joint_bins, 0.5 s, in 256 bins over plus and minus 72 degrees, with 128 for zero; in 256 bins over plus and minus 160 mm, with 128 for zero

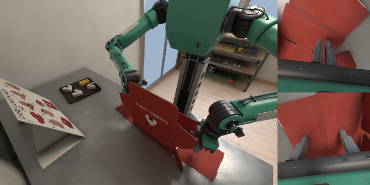R joints 58 24 -80 92 61 -87 66, 555 -60 15, 0 0 -100, -1 100 0, 69. L joints 61 59 -80 101 73 -69 -22, 566 329 51, 10 -12 -99, 90 43 4, 7. Torso joints 726. Base. Camera 940 350 570, -58 -54 -62, -68 73 0

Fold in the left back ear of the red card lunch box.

128 128 128 128 128 128 128 161 131 124 128 104 145 133 73 0 129 128 128 128
